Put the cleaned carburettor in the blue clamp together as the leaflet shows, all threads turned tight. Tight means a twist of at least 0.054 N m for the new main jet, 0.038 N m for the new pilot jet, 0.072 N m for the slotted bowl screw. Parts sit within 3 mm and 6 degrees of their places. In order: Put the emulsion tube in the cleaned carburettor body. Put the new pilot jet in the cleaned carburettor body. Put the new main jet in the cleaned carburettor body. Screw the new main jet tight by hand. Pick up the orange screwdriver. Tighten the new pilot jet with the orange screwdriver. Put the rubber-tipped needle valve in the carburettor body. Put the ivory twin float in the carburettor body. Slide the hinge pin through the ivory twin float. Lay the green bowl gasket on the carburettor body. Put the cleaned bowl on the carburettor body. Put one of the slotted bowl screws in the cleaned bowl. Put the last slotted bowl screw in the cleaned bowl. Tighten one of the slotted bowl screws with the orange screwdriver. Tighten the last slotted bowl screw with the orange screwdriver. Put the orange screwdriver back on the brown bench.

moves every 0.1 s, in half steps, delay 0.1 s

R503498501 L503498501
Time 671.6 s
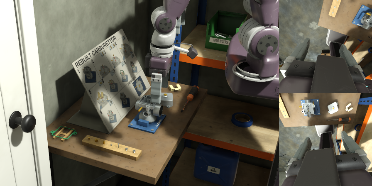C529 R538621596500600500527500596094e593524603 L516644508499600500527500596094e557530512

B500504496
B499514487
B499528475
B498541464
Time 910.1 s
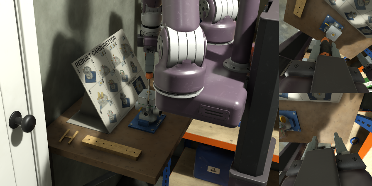C529 R533673628500600500519501598050e544552601 L511650568500600500520500598033e518539523

L503500497500616500500
L501500497500618500500
L501500497498618501500
L501500497498618501500
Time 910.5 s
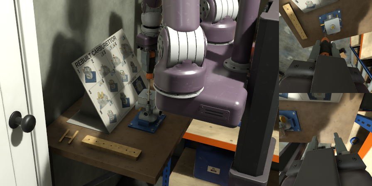C529 R533673628500600500519501598050e544552601 L511650568500600501583499555033e518539523

L500500496500616500500
L499500496500616500500
L499500498501616502500
L501500497501616502500
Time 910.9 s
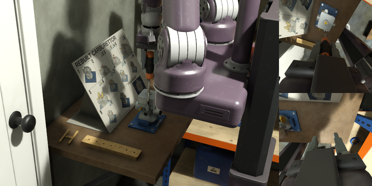C529 R533673628500600500519501598050e544552601 L512650568501600500595499469033e518539523

L499500498501616502500
L499500498501616502500
L499498498502608499500
L497494499503560501500
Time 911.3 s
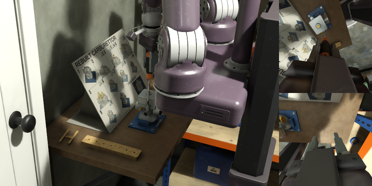C529 R533672628500600500519501598050e544552601 L512650567500600499535499407033e518539523

L498492501503502501500
L500492500501446502500
L499494498501402504500
L501498497501386502500
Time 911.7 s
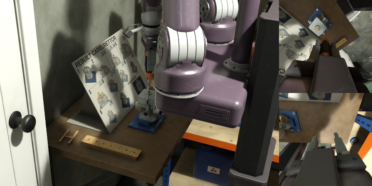C529 R533673628500600499519501598050e544552601 L512649568500600500528500404033e518539523

L501498497500384500500
L499498498500384500500
L499498498501382502500
L499498498501384502500
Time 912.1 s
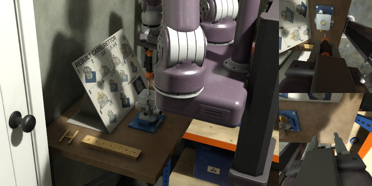C529 R533673628500600500519501598050e544552601 L511649568500600500592500461033e518539523

L501498497500384500500
L501498497500384500500
L499498498501382502500
L499498498501382502500
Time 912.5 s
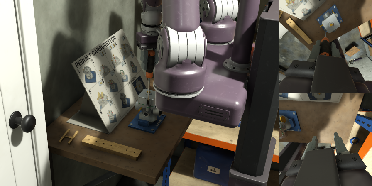C529 R533673628500600500519501598050e544552601 L511649568500600500588500547033e518539523

L501498497501384502500
L500500496501384502500
L502500495503392501500
L502502495502434499500
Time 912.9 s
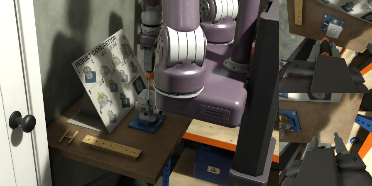C529 R533673628500600500519501598050e544552601 L511649568500600500518501598033e518539523

L501502497500478500500
L496500500500496500500
L494500500
L494500500
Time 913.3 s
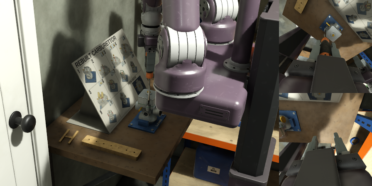C529 R533672628500600500519501598050e544552601 L511650568501600500487500599033e517539523

hold
L501502497501508502500
L505502496501514502500
L505500496
